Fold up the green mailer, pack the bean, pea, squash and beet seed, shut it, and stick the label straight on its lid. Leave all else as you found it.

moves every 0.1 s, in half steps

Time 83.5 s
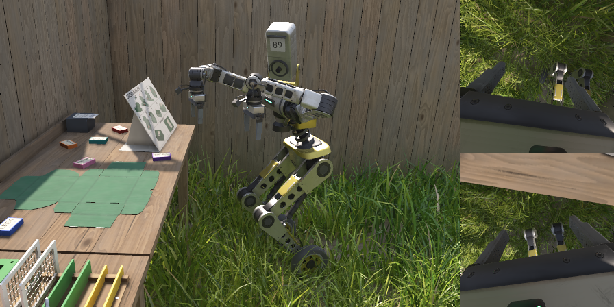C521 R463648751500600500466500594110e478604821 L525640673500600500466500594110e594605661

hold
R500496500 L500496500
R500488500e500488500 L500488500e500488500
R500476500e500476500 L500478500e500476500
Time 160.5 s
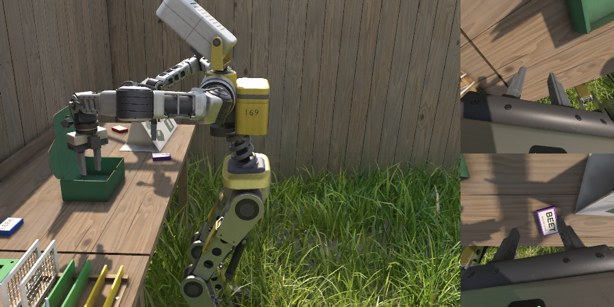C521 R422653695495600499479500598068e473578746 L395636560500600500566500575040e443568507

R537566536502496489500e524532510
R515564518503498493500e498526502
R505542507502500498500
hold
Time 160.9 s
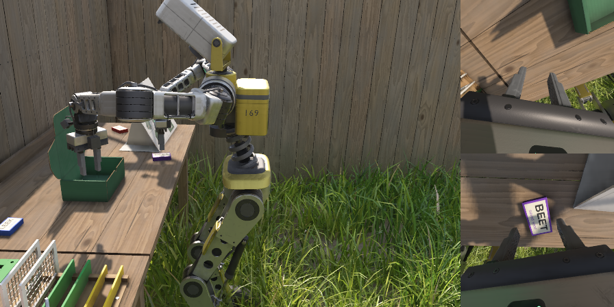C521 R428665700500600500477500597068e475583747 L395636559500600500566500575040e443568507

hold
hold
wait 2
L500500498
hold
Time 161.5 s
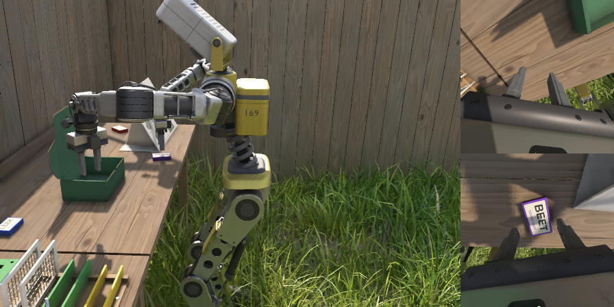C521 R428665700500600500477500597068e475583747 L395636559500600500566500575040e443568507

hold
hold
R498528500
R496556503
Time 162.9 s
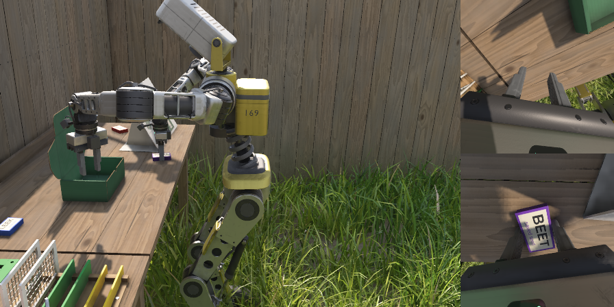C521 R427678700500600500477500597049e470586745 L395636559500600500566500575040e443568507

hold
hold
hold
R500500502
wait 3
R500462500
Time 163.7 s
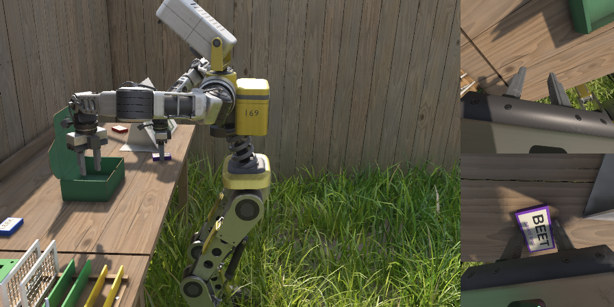C521 R427678700500600500477500597049e470586746 L395636559500600500566500575040e443568507

R500422500
R499400494 L502500500
R493400485500502500500
R470416459500504500500
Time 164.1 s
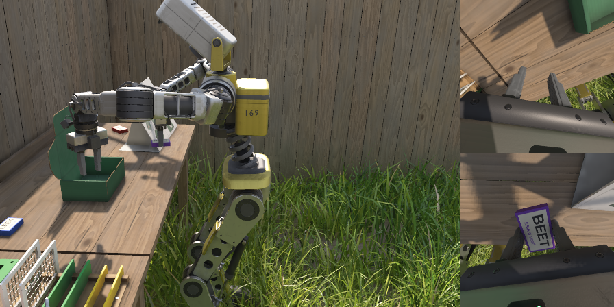C521 R427658699499600500478500598049e476582747 L395636559500600500566500575040e444568507

R449442430500508498500e414466473
R433470410502510498500e379468451
R425490402500512500500e376476435
R425500398498512500500e385488423
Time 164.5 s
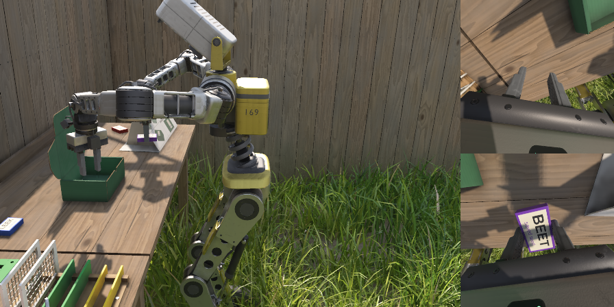C521 R413650681501600501485500599049e454576738 L395636559500600500566500575040e443568507

R423500398498510502500e398492417
R425502398500510502500
R425500398500510502500
R425500400498512500500
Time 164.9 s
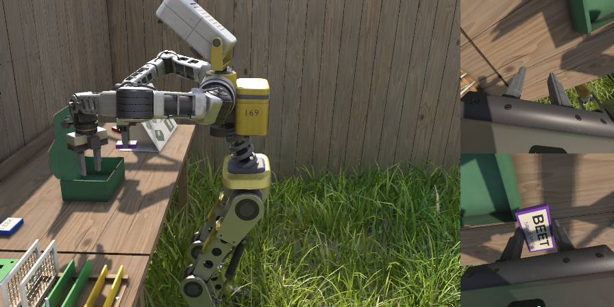C521 R397650659500600501493499600049e433576718 L395636559500600500566500575040e443568507

R423502400498512500500
R425506402498510502500
R431518411500508502500
R453550441500506502500
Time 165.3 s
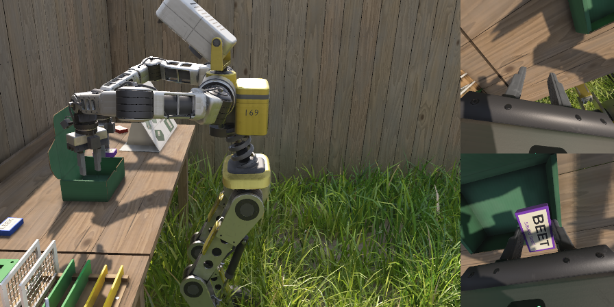C521 R383651640500600500500500600049e421580695 L395636559500600500566500575040e443568507

R477582474
R491594496e498546478
R496588503
R498568502
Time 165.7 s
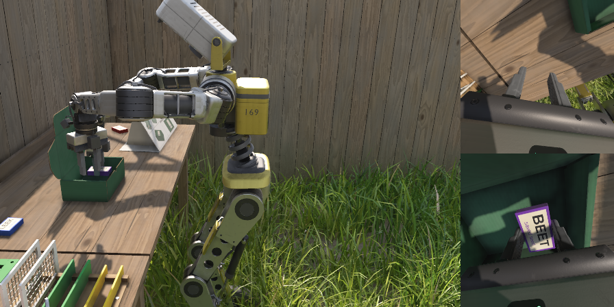C521 R378668634500600500502500600049e420590687 L395636559500600500566500575040e443568507

R500548502
R500524502
R500506502500500500515
hold
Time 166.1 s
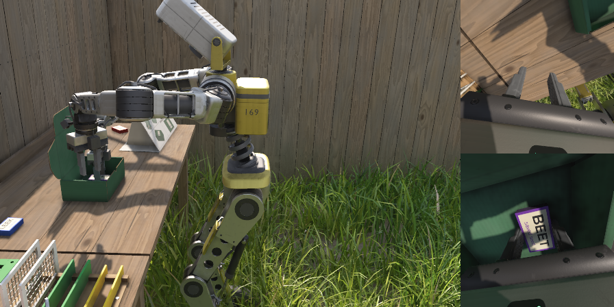C521 R378677634500600500502500600058e420594686 L395636559500600500566500575040e443568507

hold
hold
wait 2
R500462500 L521474504
R500422500 L542446509
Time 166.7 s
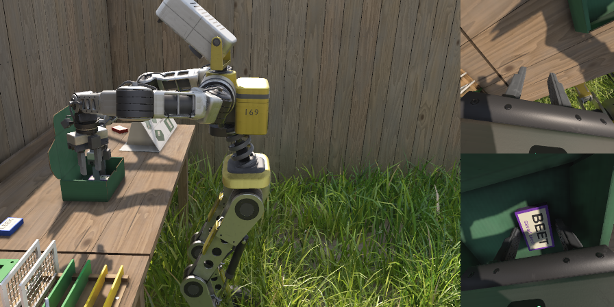C521 R378676635500600500502500600064e420592687 L396636559500600500566500575040e444567506

R502396500 L557428512
R507394505 L562422515e530472488
R524396520 L562420515e531470490
R546402539 L562422515e527472493
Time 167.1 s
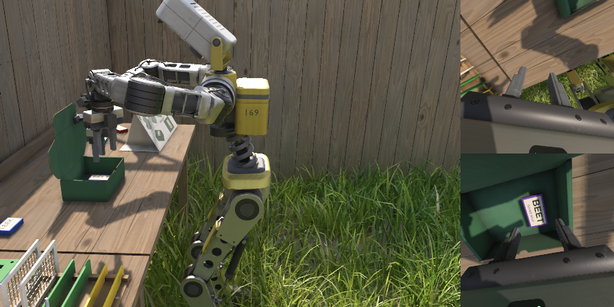C521 R380651636500600500502500600064e421579694 L409618562499600500566500575040e451562503

R563412554 L562424515
R572418562 L559428514
R577422565e552450584 L551436511
R577424563e557454577 L540448509
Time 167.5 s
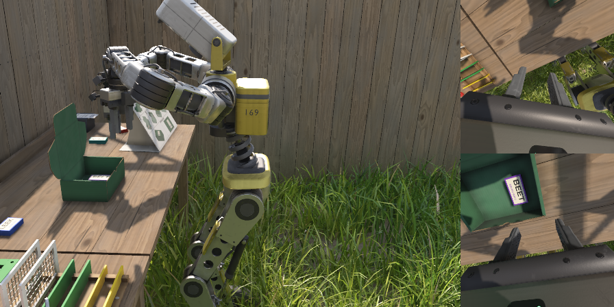C521 R393635647499600500502500600064e430568712 L421604565499600500566501575040e456557502

R572426562 L523472506
R570428559
R569430557
R569432557
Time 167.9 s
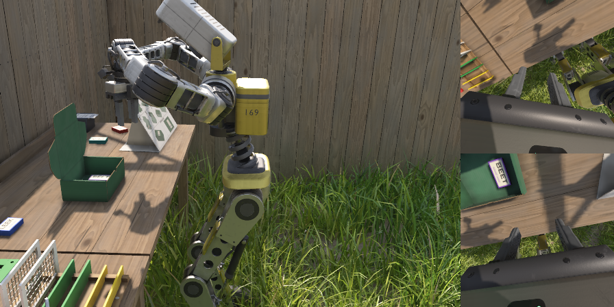C521 R410617661499600500502500600064e443562726 L425599566500600500566500575040e457556502

R567432557
R565434555
R558440551
R550450542e554494529
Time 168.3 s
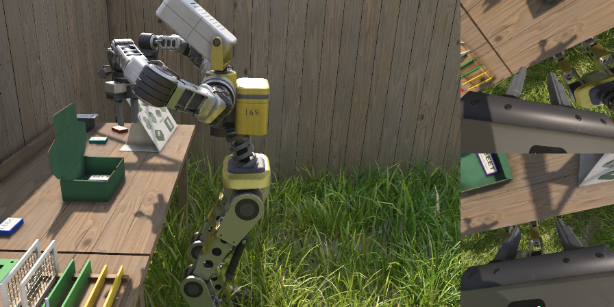C521 R424602673499600500502500600064e457560736 L425599566500600500566500575040e457556502

R529470523
R510490508
hold
hold
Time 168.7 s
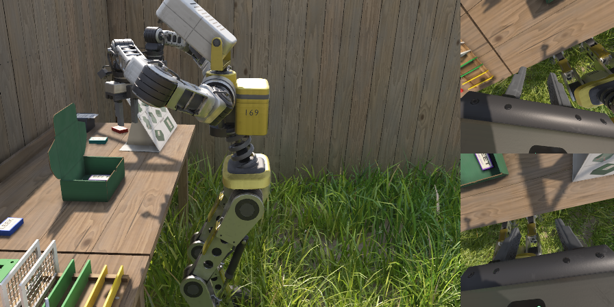C521 R428599676500600500502500600064e462560738 L425599566500600500566500575040e457556502

hold
B495500494
B487500482
B477501469
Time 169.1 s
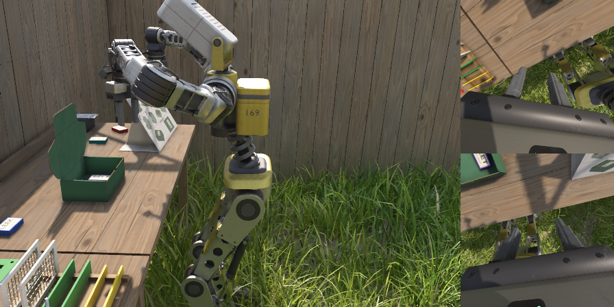C521 R431599678500600500504500600064e467560739 L425599568500600500568500574040e457556503

B468501458
L502498501 B460502448
R502498501 L501498502500502500500 B453502439
R503498501500502500500 B448503432
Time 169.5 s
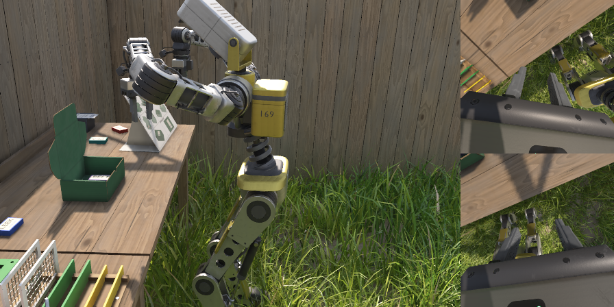C521 R458599687500600500519500598064e502560742 L435599579500600500578500562040e456556510

B444504427
B443504424
B443504424
B444504425
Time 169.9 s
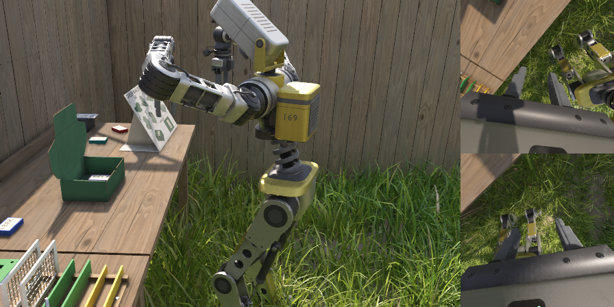C521 R494598692500600500539500592064e554560735 L450598590500600500589500545040e457556521

B446504429
B450503435
B457503443
B464502452
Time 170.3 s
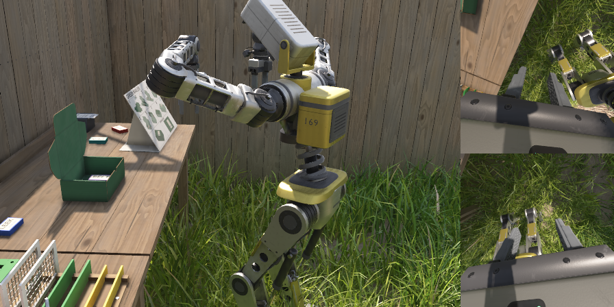C521 R532598689500600500557500582064e598560720 L468598599500600500597500526040e460556529

B472501462
B481500474
R497502500 B491500487
R494502500500498500500 L496502499500498500500 B500500495
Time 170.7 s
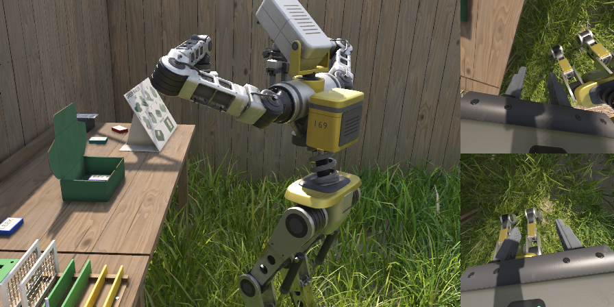C521 R550598685500600500566500575064e615560711 L478598602500600500599500515040e462556532

B509500493
B517500484
L500500503 B525499474
R500500503 B533499466
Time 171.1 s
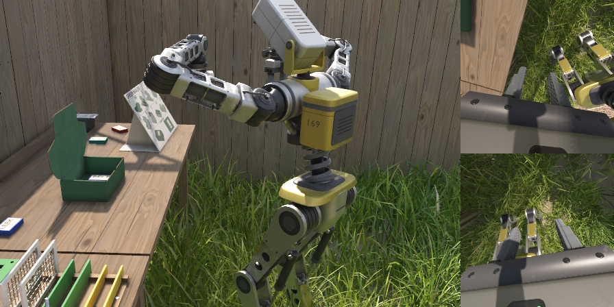C521 R549598690500600500568500573064e615560714 L473598610500600500599500512040e454556541

B540498459
B546498452
L501500503 B552497446
B558497441
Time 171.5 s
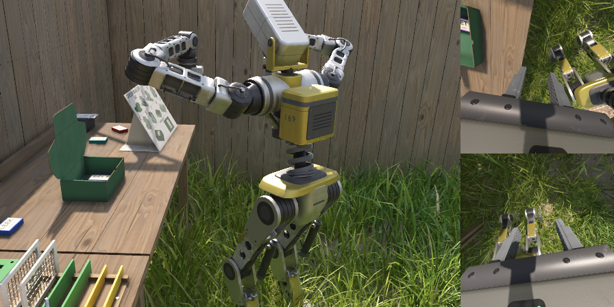C521 R549598703500600500576500564064e618560720 L464598633500600500600500500040e435556572

R501502503500502500500 B563497437
B566496433
L499500502500502500500 B568495430
B570495428
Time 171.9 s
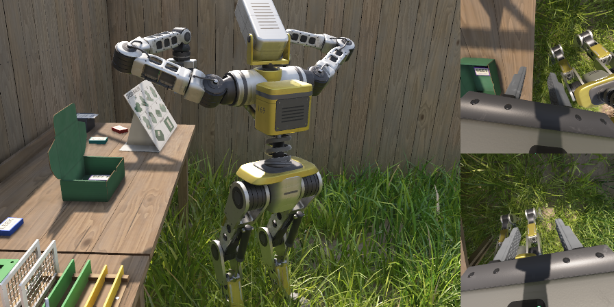C521 R553599729500600501589500545064e624560729 L454598680500600500597500477040e414556621

B570495428
R500500500 B570496429
B568496430
B566496432
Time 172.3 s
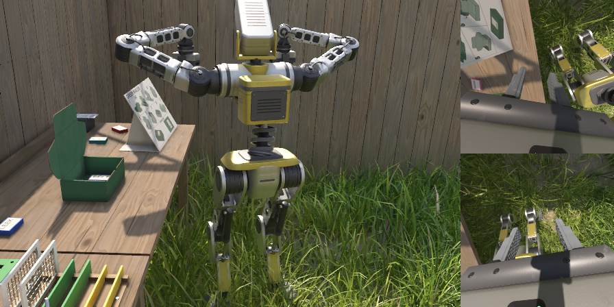C521 R562599752500600500597500525064e631560737 L455598725500600500590500456040e403556677

B563496436
L502500498 B558497441
B553497446
B547498452
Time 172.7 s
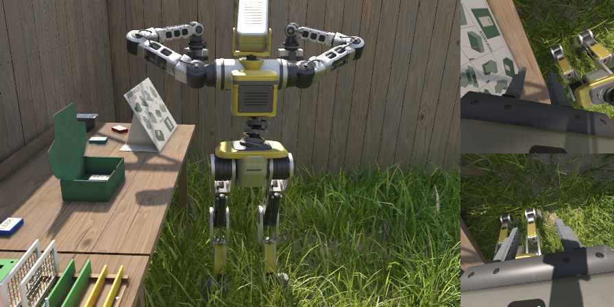C521 R572599768500600500600500509064e639560742 L462599759500600500582500442040e403556725

R500500498 B541498459
B533499466
B525499474
B517500482
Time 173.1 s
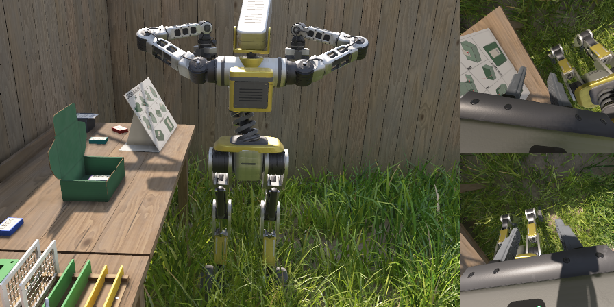C521 R582599780500600500600500496064e644560745 L472599784500600500574500433040e408556753

R498498498500498500500 L497500496500498500500 B509500490
B503500499
B502500507
R500500500 B504500515
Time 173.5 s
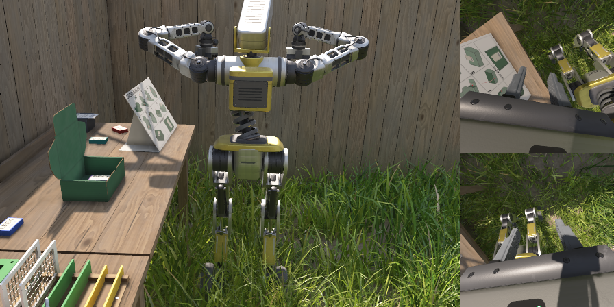C521 R583598781500600500600500496064e644560747 L472599787500600500574500433040e408556756

B507500522
B509500529
B511501536
B512501543
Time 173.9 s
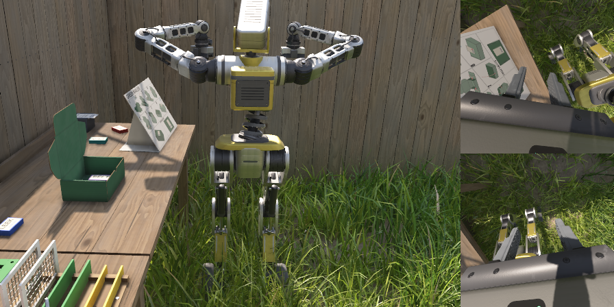C521 R576599790500600500600500504064e640560760 L466599786500600500579500439040e405556750

L498500500 B514501550
B516501556
R498500502 B518501561
R498500502 B519501566
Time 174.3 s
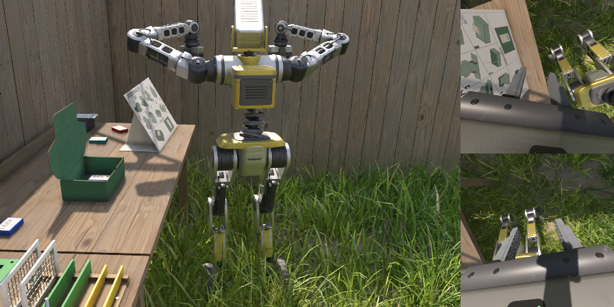C521 R561599804500600500598500521064e629560786 L453598782500600500588500453040e399556736

B520501570
B521501574
B522501577
L498500500 B522502580
